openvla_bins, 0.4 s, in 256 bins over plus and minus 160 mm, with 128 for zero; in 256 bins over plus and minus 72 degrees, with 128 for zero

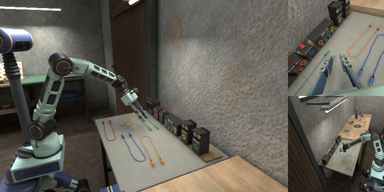R -1 134 1097, 59 81 4, -34 29 -89, 28. Base. Camera 559, -3 -95 -30

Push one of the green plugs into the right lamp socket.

144 132 154 128 180 142 52 128 128 128
